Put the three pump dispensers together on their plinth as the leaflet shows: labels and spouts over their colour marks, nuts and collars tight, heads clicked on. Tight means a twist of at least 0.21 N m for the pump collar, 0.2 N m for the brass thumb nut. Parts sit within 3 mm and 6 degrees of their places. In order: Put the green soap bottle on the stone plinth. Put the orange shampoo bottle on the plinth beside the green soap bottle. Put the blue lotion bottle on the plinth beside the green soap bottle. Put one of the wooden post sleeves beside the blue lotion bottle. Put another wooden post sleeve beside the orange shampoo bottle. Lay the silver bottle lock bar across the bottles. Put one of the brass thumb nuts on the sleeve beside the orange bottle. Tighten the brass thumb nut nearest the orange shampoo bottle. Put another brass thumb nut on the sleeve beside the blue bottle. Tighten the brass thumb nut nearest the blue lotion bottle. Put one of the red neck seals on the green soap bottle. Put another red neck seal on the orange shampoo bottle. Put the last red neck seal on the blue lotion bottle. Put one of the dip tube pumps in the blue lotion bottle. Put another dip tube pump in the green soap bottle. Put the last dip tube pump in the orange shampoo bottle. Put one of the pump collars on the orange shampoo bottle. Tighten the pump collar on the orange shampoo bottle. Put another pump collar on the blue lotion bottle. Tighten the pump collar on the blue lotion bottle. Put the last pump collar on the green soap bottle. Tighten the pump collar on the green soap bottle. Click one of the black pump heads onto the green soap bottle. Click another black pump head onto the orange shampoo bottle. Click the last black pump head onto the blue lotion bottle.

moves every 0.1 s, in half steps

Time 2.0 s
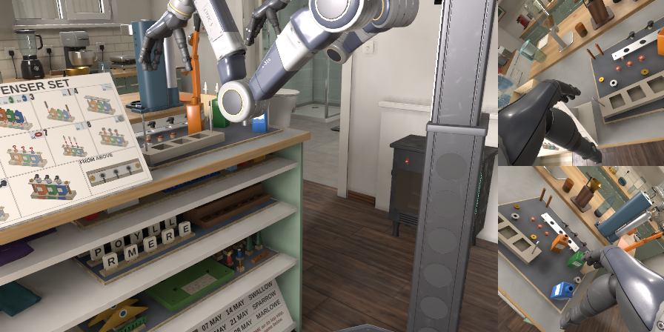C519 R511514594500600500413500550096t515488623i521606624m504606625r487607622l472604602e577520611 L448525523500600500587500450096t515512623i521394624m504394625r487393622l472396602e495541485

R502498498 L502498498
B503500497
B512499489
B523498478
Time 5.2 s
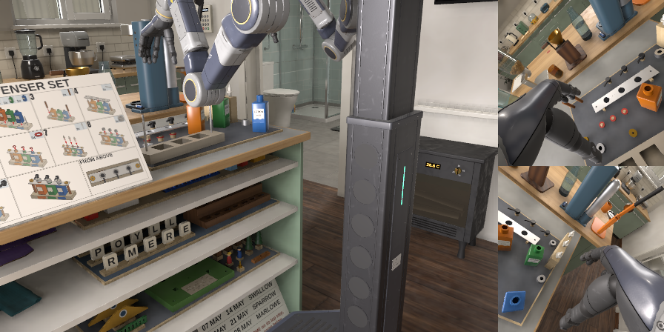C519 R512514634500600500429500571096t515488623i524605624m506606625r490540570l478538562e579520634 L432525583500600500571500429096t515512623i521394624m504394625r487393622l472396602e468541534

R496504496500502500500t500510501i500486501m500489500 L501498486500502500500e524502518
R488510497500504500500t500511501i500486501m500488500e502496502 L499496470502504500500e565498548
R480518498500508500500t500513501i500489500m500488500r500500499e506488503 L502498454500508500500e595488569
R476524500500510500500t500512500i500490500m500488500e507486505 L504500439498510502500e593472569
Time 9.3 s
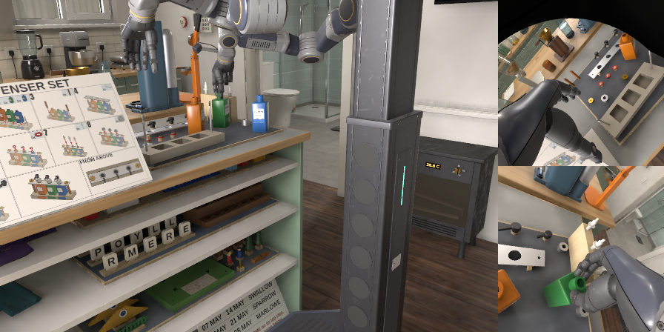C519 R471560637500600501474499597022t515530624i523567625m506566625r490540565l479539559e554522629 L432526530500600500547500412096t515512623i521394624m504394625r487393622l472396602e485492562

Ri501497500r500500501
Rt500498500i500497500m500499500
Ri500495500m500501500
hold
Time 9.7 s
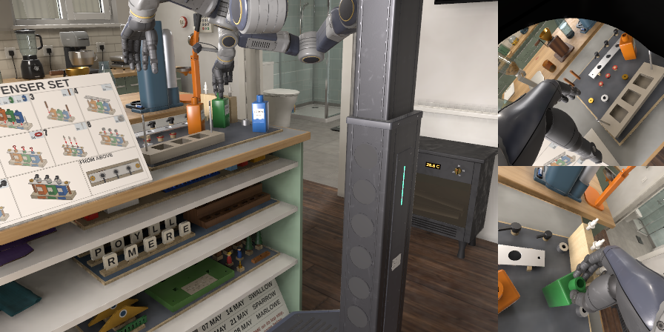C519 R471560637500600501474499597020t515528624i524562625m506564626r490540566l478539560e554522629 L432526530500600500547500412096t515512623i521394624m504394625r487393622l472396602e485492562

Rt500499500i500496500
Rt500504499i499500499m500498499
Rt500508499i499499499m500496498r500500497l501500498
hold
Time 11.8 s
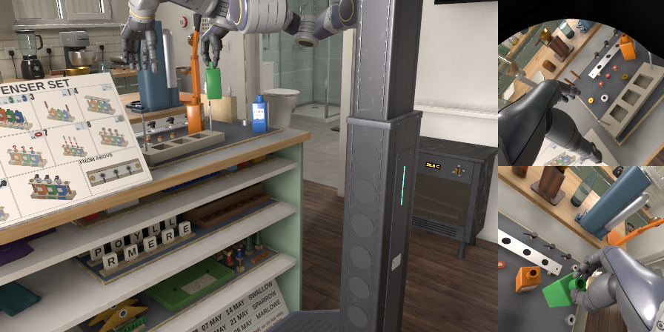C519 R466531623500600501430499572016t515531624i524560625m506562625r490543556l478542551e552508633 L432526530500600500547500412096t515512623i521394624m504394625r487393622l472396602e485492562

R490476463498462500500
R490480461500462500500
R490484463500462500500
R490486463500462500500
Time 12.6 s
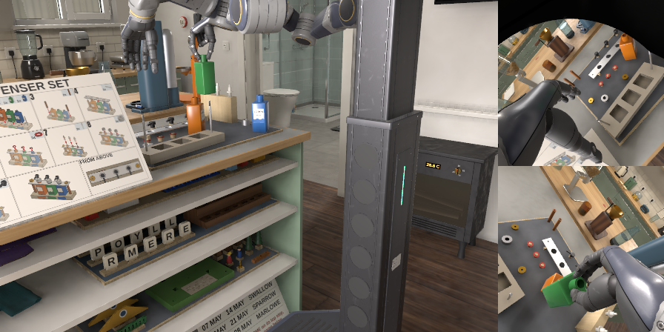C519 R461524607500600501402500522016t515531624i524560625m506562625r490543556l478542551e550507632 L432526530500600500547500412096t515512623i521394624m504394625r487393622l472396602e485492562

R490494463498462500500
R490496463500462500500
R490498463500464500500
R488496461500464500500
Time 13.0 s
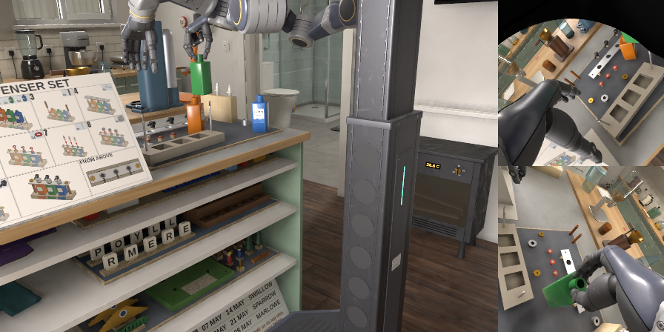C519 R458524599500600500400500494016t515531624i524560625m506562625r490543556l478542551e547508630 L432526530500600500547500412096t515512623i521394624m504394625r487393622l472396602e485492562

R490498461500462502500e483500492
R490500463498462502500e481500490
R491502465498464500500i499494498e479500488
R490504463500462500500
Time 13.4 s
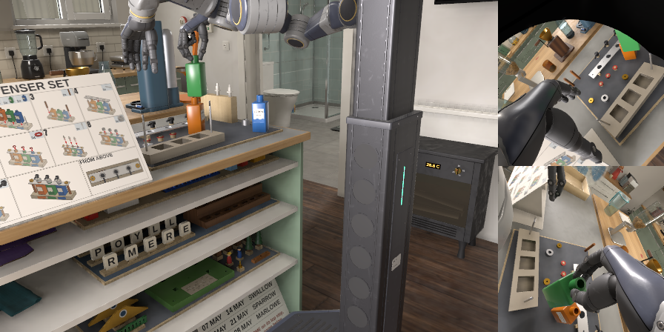C519 R456524591500600500406500466016t515531624i524560625m506562625r490543556l478542551e543508628 L432526530500600500547500412096t515512623i521394624m504394625r487393622l472396602e485492562

R490506461500462500500
R490506461500464500500
R490506463500464500500
R490508463500462500500
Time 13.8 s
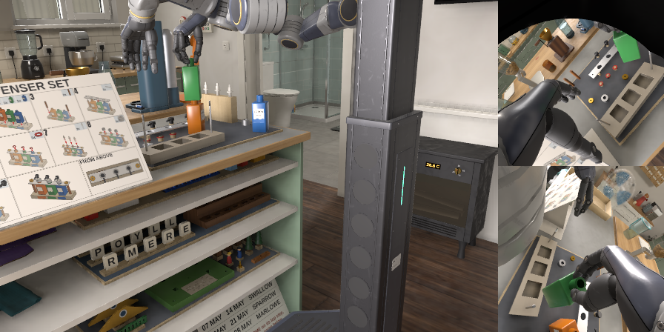C519 R453525583500600500419500441016t515531624i524560625m506562625r490543556l478542551e537509624 L432526530500600500547500412096t515512623i521394624m504394625r487393622l472396602e485492562

R490510463500462502500
R490514463500462502500
R490516463500464500500
R490516463500464500500
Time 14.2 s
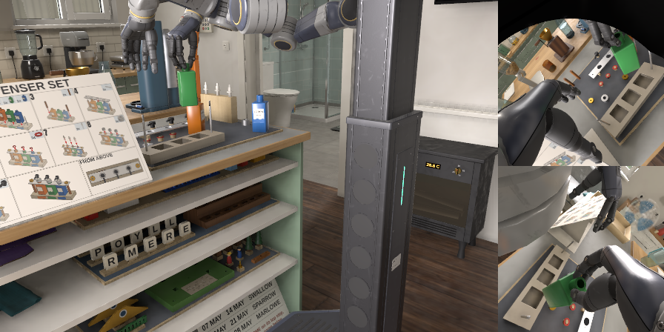C519 R450529575500600500440500420016t515531624i524560625m506562625r490543556l478542551e530509619 L432526530500600500547500412096t515512623i521394624m504394625r487393622l472396602e485492562

R490520463500462500500
R490524463500462500500
R490528463500462500500e468494465
R490534463500464500500e468494463
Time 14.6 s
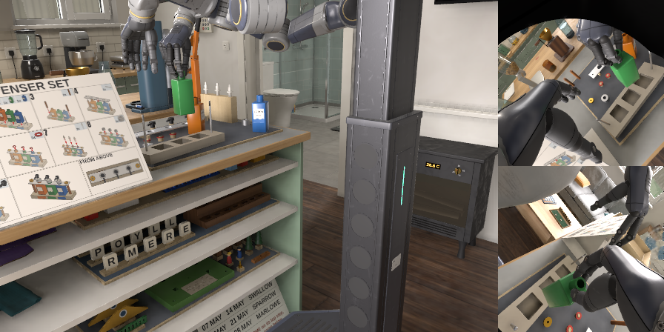C519 R447534567500600500465500406016t515531624i524560625m506562625r490543556l478542551e523509611 L432526530500600500547500412096t515512623i521394624m504394625r487393622l472396602e485492562

R491544465500464500500
R493560467500466500500
R496564474500472502500
R499554486500484502500
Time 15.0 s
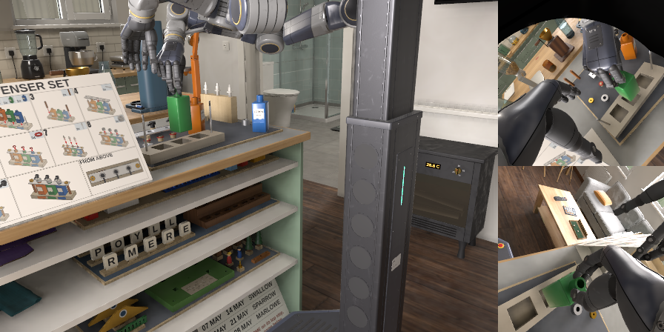C519 R445545561500600499487499401016t515531624i524560625m506562625r490543556l478542551e517511602 L432526530500600500547500412096t515512623i521394624m504394625r487393622l472396602e485492562

R502536496
R504516498
Ri499495499
hold
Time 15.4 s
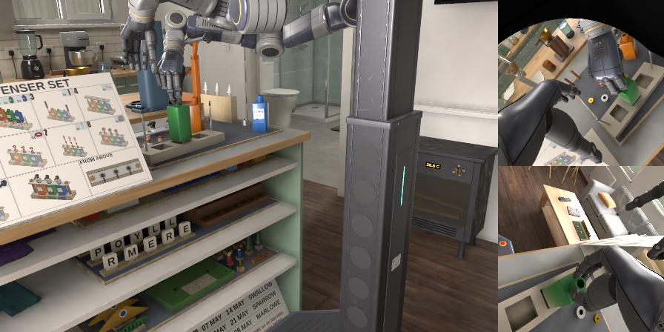C519 R445551559500600499491499400016t515531624i524560625m507562625r490543556l478542551e517513601 L432526530500600500547500412096t515512623i521394624m504394625r487393622l472396602e485492562

hold
hold
hold
R504498502
hold
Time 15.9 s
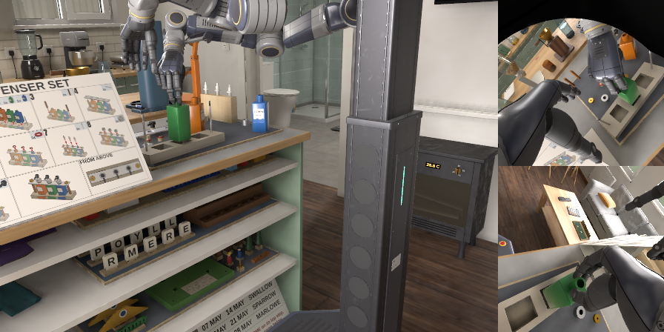C519 R445551559500600499491499400016t515531624i524561626m507562625r490543556l478542551e517513601 L432526530500600500547500412096t515512623i521394624m504394625r487393622l472396602e485492562

hold
hold
R504498500500500498500
R504500500498500496500
R504506500
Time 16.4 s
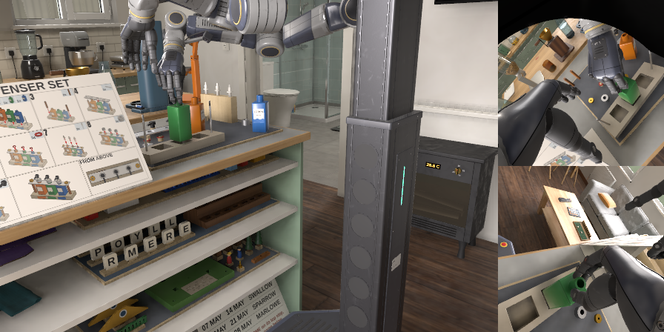C519 R445551560501600499491499400016t515531624i524561626m507562625r490543556l478542551e517513601 L432526530500600500547500412096t515512623i521394624m504394625r487393622l472396602e485492562

R504512500
R504516500
R504518500
R504518500
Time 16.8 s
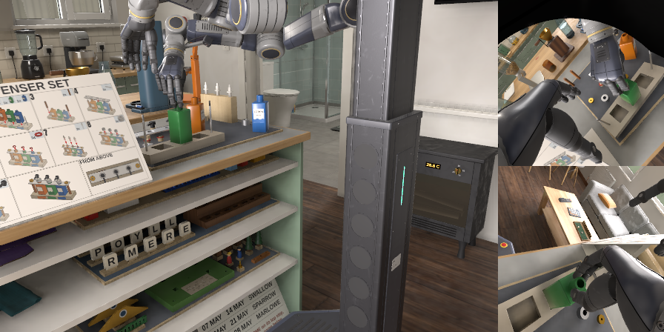C519 R445555560501600498491498400016t515531624i524561626m507562625r490543556l478542551e517515600 L432526530500600500547500412096t515512623i521394624m504394625r487393622l472396602e485492562

R502516500
R502508500
hold
hold
Rt501510497i500496499m499494498
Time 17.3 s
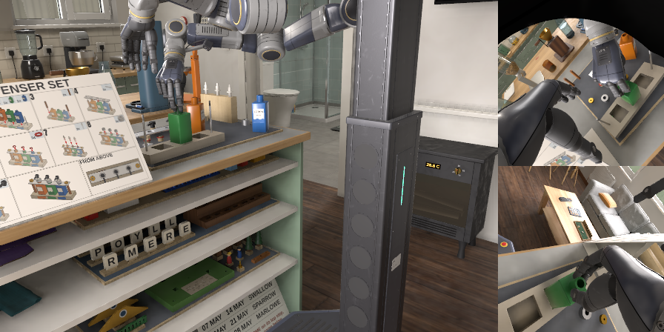C519 R445557560501600498491499400016t515531624i524561626m506562625r490543556l478542551e518516600 L432526530500600500547500412096t515512623i521394624m504394625r487393622l472396602e485492562

Rt500504499i500499499m500498499
Rt500499500i500501500m500501500
R504498500t500498500i499502500m500502500
R504486500t500497500i500503500m500503500
R504470500t500496500i500505500m500504500e494480505
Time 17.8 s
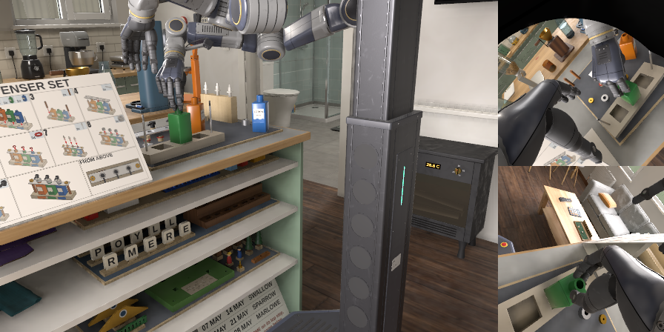C519 R445555560501600498491498400021t515528624i524563626m506565625r490543556l478542551e518516600 L432526530500600500547500412096t515512623i521394624m504394625r487393622l472396602e485492562

R502442500t500493500i500509500m500507500r500498504l500498504
R504420500t500495500r500499503l500499503
R504408498r500498507l501498506
R504404498r500500504
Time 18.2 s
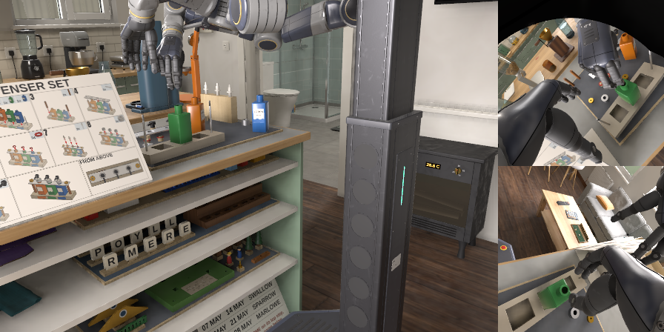C519 R445538560501600498491499400034t515523624i524571626m506571625r490541561l478540556e516508601 L432526530500600500547500412096t515512623i521394624m504394625r487393622l472396602e485492562

R504406498r500499503l500500503
R504414500r500500502l500500502e489444495
R502436500r500500502
R502458500r500500502
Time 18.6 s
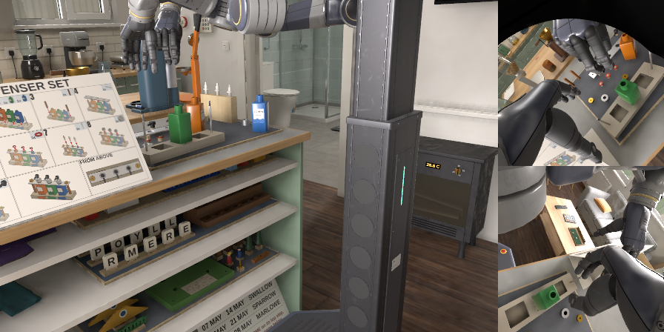C519 R445522560501600498491499400034t515522624i524572626m506571625r490541564l478539558e514497600 L432526530500600500547500412096t515512623i521394624m504394625r487393622l472396602e485492562

R504480500r500500502l501500501
hold
Rr500499501
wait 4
R504500498
hold
R504500500
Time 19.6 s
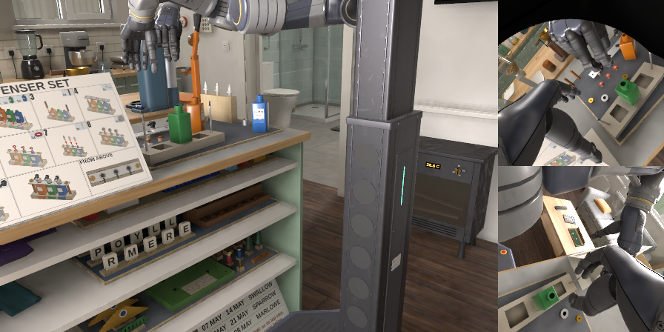C519 R445521560501600498491499400034t515522624i524572626m506571625r490540566l479539559e513496600 L432526530500600500547500412096t515512623i521394624m504394625r487393622l472396602e485492562

hold
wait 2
R505498506500502500500
R508498517500506500500
R509498529502510498500
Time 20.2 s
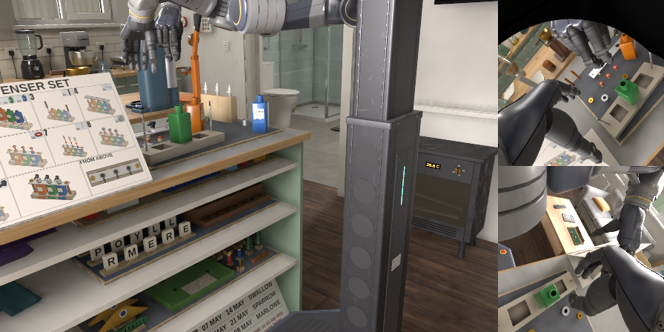C519 R446521562502600499488499401034t515522624i524572626m506571625r490540566l479539559e514496601 L432526530500600500547500412096t515512623i521394624m504394625r487393622l472396602e485492562

R512498543502514498500
R517496553502518500500
R522496564504520500500
R527496574504524498500
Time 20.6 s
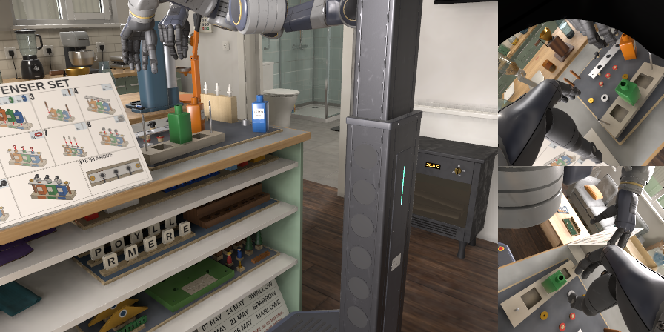C519 R448520573503600500477501403034t515522624i524572626m506571625r490540566l479539559e519498609 L432526530500600500547500412096t515512623i521394624m504394625r487393622l472396602e485492562

R532496579502528498500e546502556
R538496587504530498500
R549494592504532498500
R557496593504536498500
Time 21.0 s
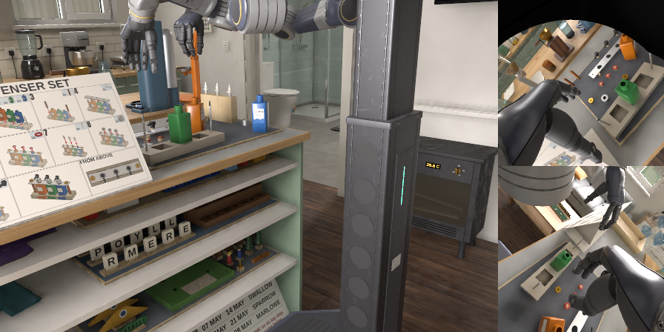C519 R458520594505600502452504412034t515522624i524572626m506571625r490540566l479539559e531500622 L432526530500600500547500412096t515512623i521394624m504394625r487393622l472396602e485492562

R563496592504540498500e578512555
R571496592502540498500e587510552
R581496589502542498500e593514545
R586496584502544498500e600514539
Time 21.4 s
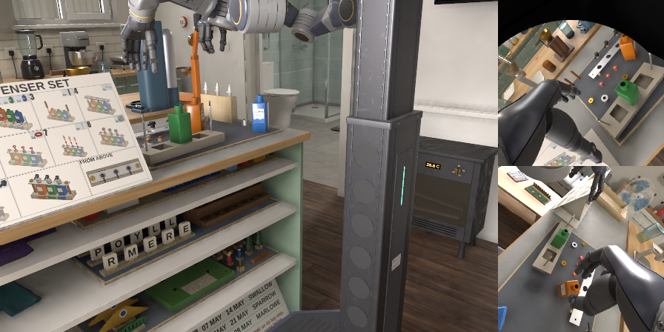C519 R474519614507600502427506432034t515522624i524572626m506571625r490540566l479539559e551504633 L432526530500600500547500412096t515512623i521394624m504394625r487393622l472396602e485492562

R592496576502544498500e601512530
R595496567502544500500e607514522
R598498559502546500500e606516512
R599500549502546500500e609514504
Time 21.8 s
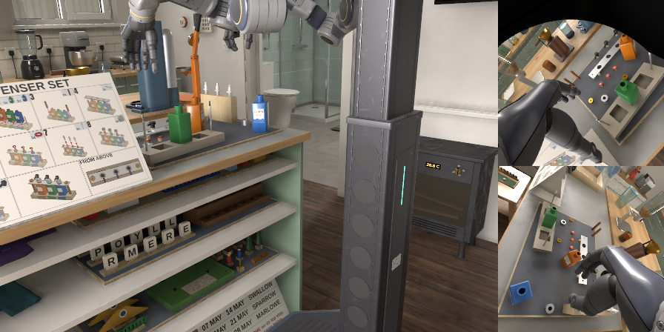C519 R495519629507600501408507461034t515522624i524572626m506571625r490540566l479539559e575507638 L433526530500600500547499412096t515512623i521394624m504394625r487393622l472396602e485492562

R598500539502544500500e608510496
R597500529502542500500e601514486
R592500521500540502500e596514479
R586502514500540502500e592510473
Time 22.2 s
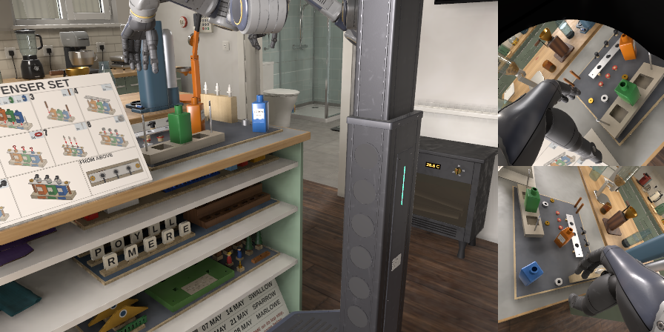C519 R516519636505600499400505492034t515522624i524572626m506571625r490540566l479539559e599510635 L433526530500600500547499412096t515512623i521394624m504394625r487393622l472396602e485492562

R581502506500538502500e583512468
R574502501502534502500e573512465
R566502496502532502500e567510463
R558502492500530502500e559508464
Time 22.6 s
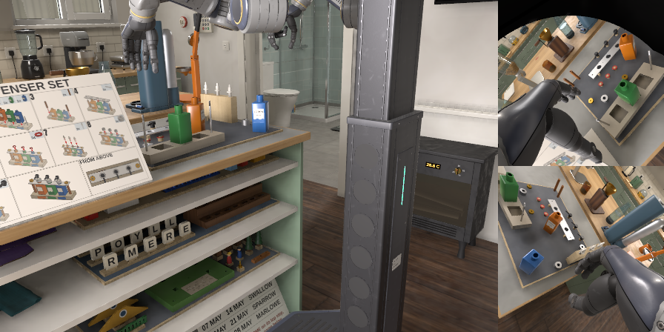C519 R531520636503600499402503518034t515522624i524572626m506571625r490540566l479539559e616513627 L433526530500600500547499412096t515512623i521394624m504394625r487393622l472396602e485492562

R549502491500526502500e549508467
R541502490502522502500e541506470
R533502491502518502500e534506473
R527502491500514502500e526504477
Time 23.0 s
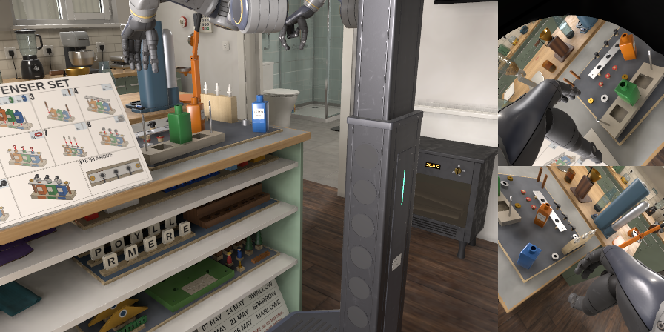C519 R540521635500600500406500534034t515522624i524572626m506571625r490540566l479539559e626515620 L433526530500600500547499412096t515512623i521394624m504394625r487393622l472396602e485492562

R519502492500510502500e520502482
R511500493500506500500e509500491
hold
hold
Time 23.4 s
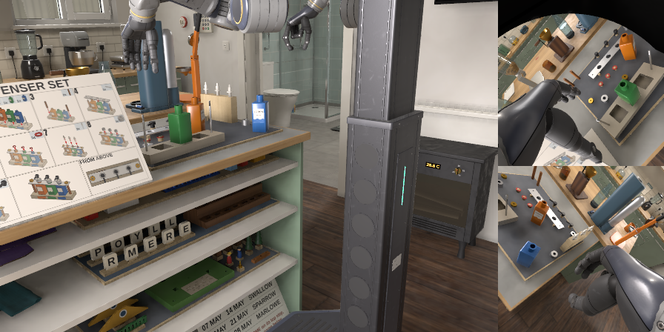C519 R542521634500600500407500537034t515522624i524572626m506571625r490540566l479539559e628515617 L433526530500600500547499412096t515512623i521394624m504394625r487393622l472396602e485492562

hold
hold
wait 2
R497498494
hold
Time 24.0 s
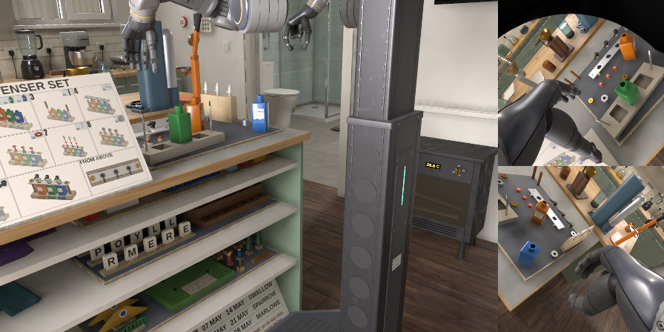C519 R542521634500600500407500537034t515522624i524572626m506571625r490540566l479539559e628515617 L433526530500600500547499412096t515512623i521394624m504394625r487393622l472396602e485492562

hold
hold
hold
L494496499500500504500
L484488506501502508500
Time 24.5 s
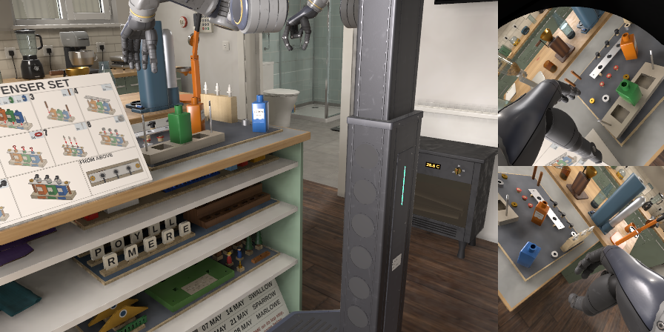C519 R542521634500600500407500537034t515522624i524572626m506571625r490540566l479539559e628515617 L432525531498600500547500412096t515512623i521394624m504394625r487393622l472396602e485492562

L473478513499504512500e500508500
L462468520498504516500e498514498
L453460529498506522500e500518500
L450450541499508526500e502520500
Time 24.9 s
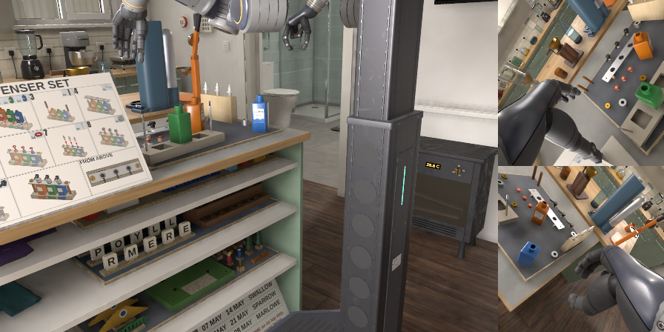C519 R541521634500600500407500537034t515522624i524572626m506571625r490540566l479539559e628515617 L422517537485599498543505410096t515512623i521394624m504394625r487393622l472396602e485494562

L449440555499510528500e498528498
L453432571501514530500e498530498
L460428588501518530500e500530498
L472428607501524530500e498534496
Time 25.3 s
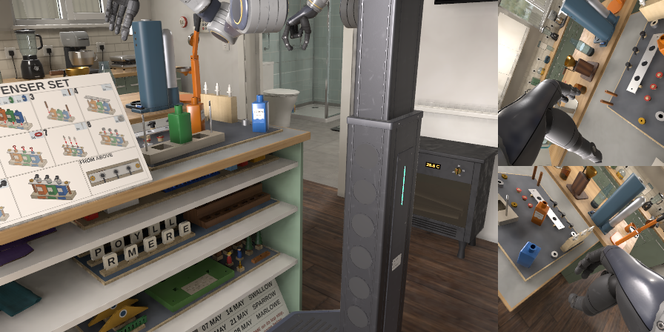C519 R541521634500600500407500537034t515522624i524572626m506571625r490540566l479539559e628515617 L413504551466594500532512406096t515512623i521394624m504394625r487393622l472396602e484500562

L490434628503528528500e497538494
L510442646502532526500e497542492
L535458659500538520500e499542492
L560484669497542512500e497542490
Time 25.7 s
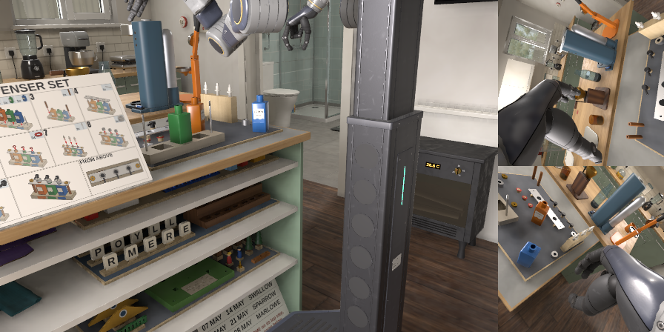C519 R542521634500600500407500537034t515522624i524572626m506571625r490540566l479539559e628515617 L416491588450586511502514401096t515512623i521394624m504394625r487393622l472396602e483508560

L583508669497542506500e495542488
L602534659494544499500e491542485
L612550640491544493500e486536483
L609556614491540491500e480526484
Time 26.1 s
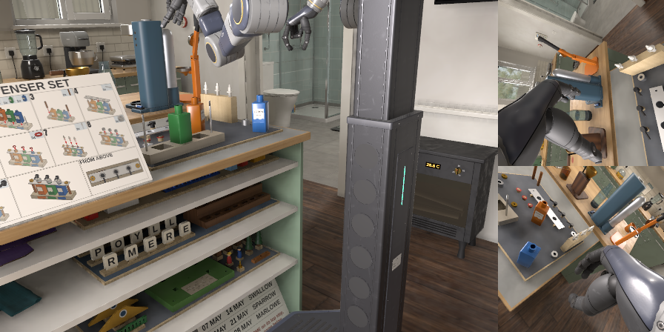C519 R542521634500600500407500537034t515522624i524572626m506571625r490540566l479539559e628515617 L438499622456588520471508404096t515512623i521394624m504394625r487393622l472396602e481516558

L601554585493538491500e470520481
L584544558493536493500e460510480
L566528534493536495500e452496479
L548518517495534494500e441486476
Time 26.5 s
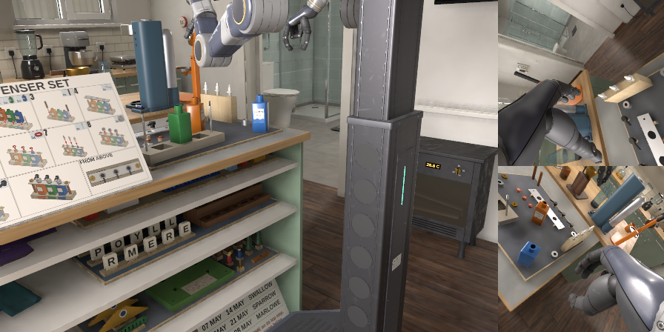C519 R542521634500600500407500537034t515522624i524572626m506571625r490540566l479539559e628515617 L456508634466591524447503415096t515512623i521394624m504394625r487393622l472396602e474518554

L532512503496530496500e437480472
R500498496 L521512492494526497500e439478468
L513516485491524495500e443474467
L504522478489522493500e444472465
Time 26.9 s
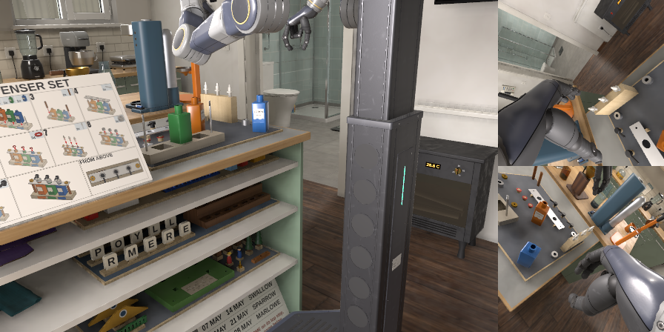C519 R541521634500600500407500537034t515522624i524572626m506571625r490540566l479539559e628515617 L460512633473593523432499426096t515512623i521394624m504394625r487393622l472396602e461513547

L497528472487518491500e450476463
L493530469487514489500e452474462
L487532467487508487500e456474462
L483530466487506487500e462474463
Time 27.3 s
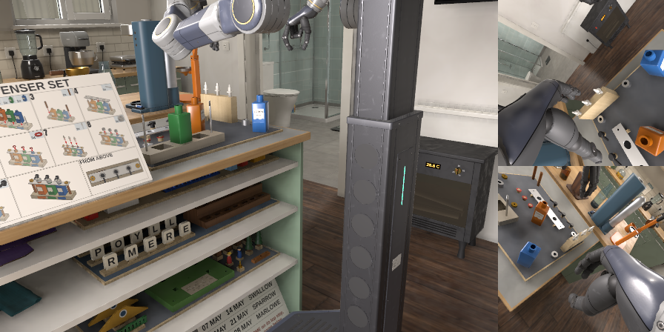C519 R541521634500600500407500537034t515522624i524572626m506571625r490540566l479539559e628515617 L459520627482597515426497433096t515512623i521394624m504394625r487393622l472396602e450508539

L480530464487504485500e467474467
L478528464487500485500e471476469
L479526466489498487500e475482470
L479520470491498489500e481486474
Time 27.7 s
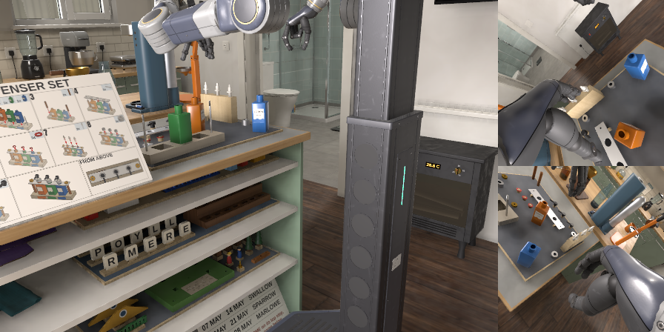C519 R541521634500600500407500537034t515522624i524572626m506571625r490540566l479539559e628515617 L454526620492600506426498433096t515512623i521394624m504394625r487393622l472396602e443503531

L479518472491496489500e486488479
L482514476493496491500e488488481
L486512479495496492500e489486485
L490508483495498494500e493490491
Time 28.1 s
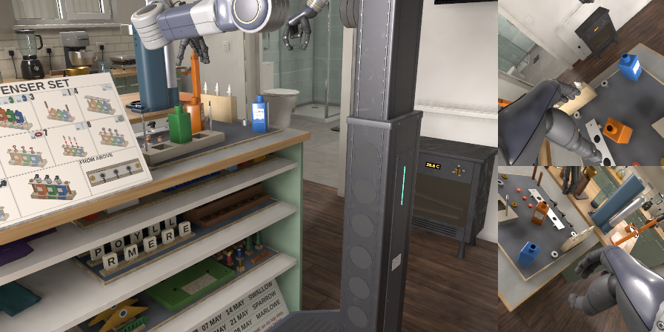C519 R541521634500600500407500537034t515522624i524572626m506571625r490540566l479539559e628515617 L451529615499600501428500431096t515512623i521394624m504394625r487393622l472396602e440500527

L493504487498498496500e495494494
L495502492
hold
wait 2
L502498496
